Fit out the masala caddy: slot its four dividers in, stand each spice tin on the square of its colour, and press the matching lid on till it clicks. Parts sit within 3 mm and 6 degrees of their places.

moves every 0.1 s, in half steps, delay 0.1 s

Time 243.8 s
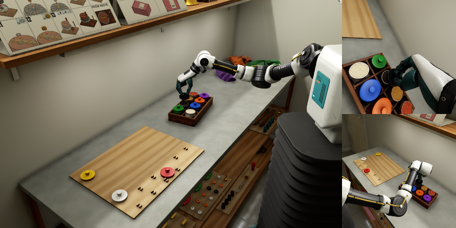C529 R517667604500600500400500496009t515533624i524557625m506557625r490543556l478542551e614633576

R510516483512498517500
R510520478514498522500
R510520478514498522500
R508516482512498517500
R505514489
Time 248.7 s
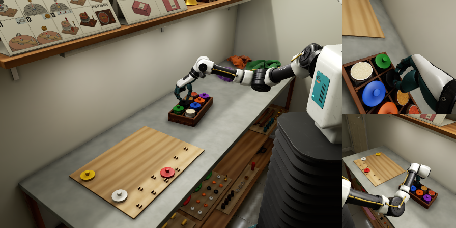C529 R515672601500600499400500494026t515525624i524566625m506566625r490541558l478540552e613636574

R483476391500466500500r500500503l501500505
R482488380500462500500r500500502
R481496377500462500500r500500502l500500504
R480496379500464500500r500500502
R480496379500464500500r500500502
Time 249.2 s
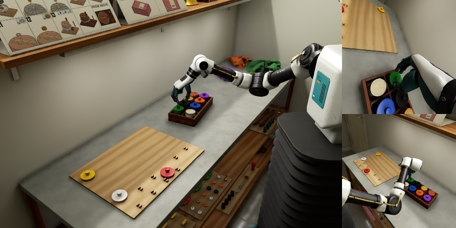C529 R512667578500600500405500469028t515525624i523568625m506568625r490540563l479539558e608641568

R482496380500462500500r500500502
R483496378500462500500
R482498380500462500500
R482498380500464500500
R482496380500464500500
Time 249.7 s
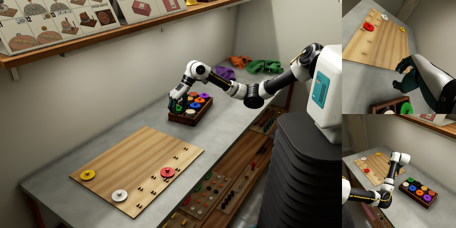C529 R507667550500600500418500442028t515525624i523568625m506568625r490540565l478540560e597648550

R482496380500464500500
R482496380500462500500
R482496380500462500500
R482496380500462500500
R480496379500464500500
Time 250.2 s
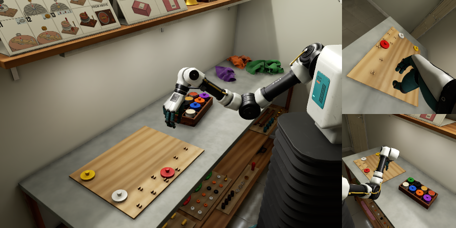C529 R502667522500600500440500420028t515525624i523568625m506568625r490540565l478540560e586649528

R482498380500464500500
R483496378500462500500
R482496380500462500500
R480496379500462500500
R481496382500464500500
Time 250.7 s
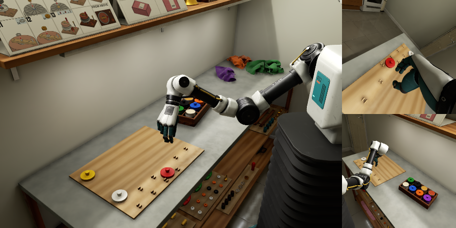C529 R498667493500600500467500406028t515525624i523568625m506568625r490540565l478540560e577642507

R485496397500468500500
R491496419499476502500
R495496454499486502500
R498496479
hold
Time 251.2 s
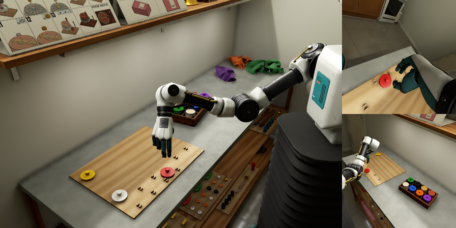C529 R494667471500600500490500400028t515525624i523568625m506568625r490540566l478540560e571631495

hold
hold
hold
R503498499
hold
hold
hold
R503498499
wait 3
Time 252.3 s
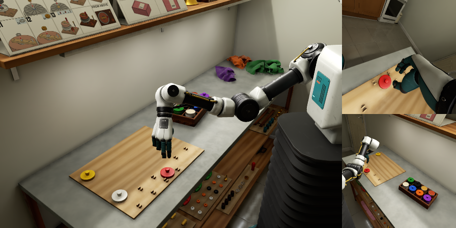C529 R494667471500600499490499400028t515525624i523568625m506568625r490540566l478540560e571631495

R500518500
R499542502502500501500
R498572504
R499588502
R502584501
R503566499
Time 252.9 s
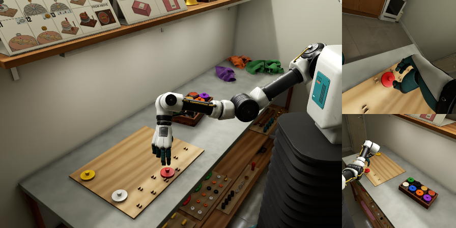C529 R493679472500600500490500400028t515525624i523568625m506568625r490540566l478540560e571632496

R501540498
R503526499
R501510498
hold
hold
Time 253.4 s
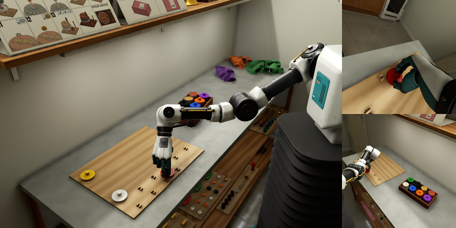C529 R493690472500600500490500400028t515525624i523568625m506568625r490540566l478540560e571631497

Rt501505500i500498500m500497500
Rt501513497i499494499m500494498r500501498l501500498
Rt502520495i499491498m500490497r500500497
R503498497t502518495i499491498m500491497l501500497
Ri499493498m500493498r500500497
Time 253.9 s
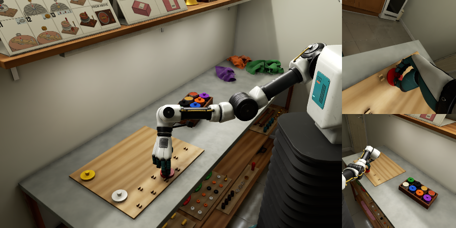C529 R493690472500600500490500400013t515535622i523563624m506562623r490541564l479540558e571631497

Rt501512496i499492498r500500497l500500498
R502482496t501513496i499491498m500493498l500500498
R501456498r500500497l500500498
R504422506500504500500t501514495i499491498m499493498l500501498
R510400522500508500500t501515494i499490497m499492497r500501497l500501498
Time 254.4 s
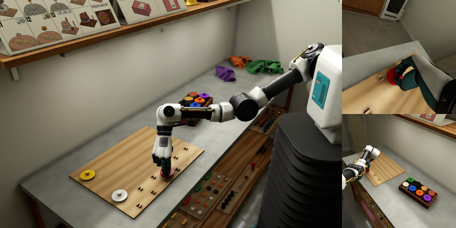C529 R493687472500600500490500400010t516536623i523562625m506561624r491540560l479540555e571631497

R515398549500518500500
R522416578500528500500t501516494m500492497l500501498
R526448602501536498500i498490497r499501499
R530474614501540498500
R532490620501542498500
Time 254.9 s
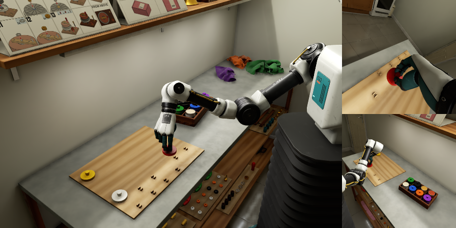C529 R497668486499600500474500404009t516537622i524562625m506559624r490541557l478541552e576640502

R533496622500542500500r500501499
R532496620500542500500
R531496621500542500500
R532496620500542500500
R531496621500542500500
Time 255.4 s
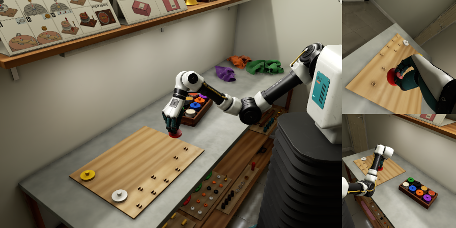C529 R503667514500600500443500418009t516536623i523562625m506559624r490542556l478541551e586650523

R531496621500542500500
R531496621500542500500
R530496619500542500500
R531496617502542501500
R530496619502542501500
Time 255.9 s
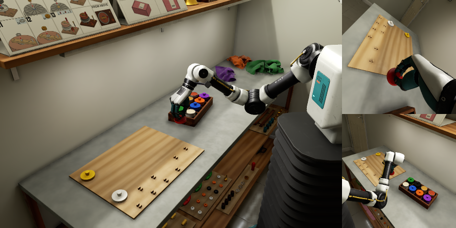C529 R510667544500600500418500443009t516536623i523562625m506559624r490542556l478541551e600651548

R532496620500542500500
R531496621500544500500
R531496621500544500500
R532496620502542501500
R532494620502542501500
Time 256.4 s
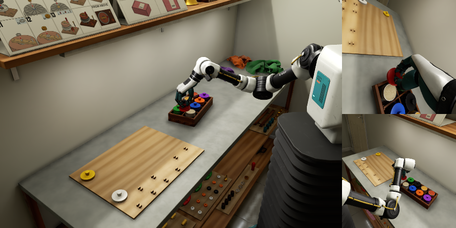C529 R517667573500600500403500475009t516536623i523562625m506559624r490542556l478541551e615643569

R532494620502542501500
R532494620500542500500
R531496621500542500500
R531496621502542501500
R532496620502542501500
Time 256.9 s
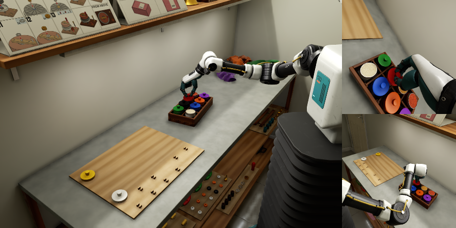C529 R523666602500600500400500509009t516536623i523562625m506559624r490542556l478541551e625630582

R532496620502542501500
R529496610500540500500
R523496594503534499500
R517496560503524499500
R509496528
